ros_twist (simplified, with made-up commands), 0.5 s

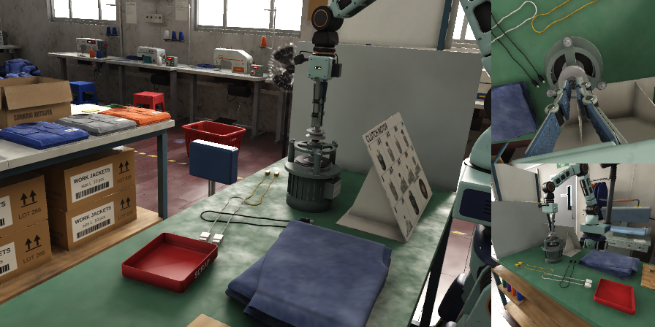R 509 -109 266, 0 0 -100, 10 -99 0, 12. Base. Camera 64 1067 520, 48 -82 -31, -86 -51 5

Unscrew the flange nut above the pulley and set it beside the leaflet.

twist: {linear: {x: 0.000, y: 0.000, z: 0.000}, angular: {x: 0.00, y: 0.01, z: 1.93}}
gripper: {position: 0.000}
cmd_vel: {linear: {x: 0.000, y: 0.000}, angular: {z: 0.000}}
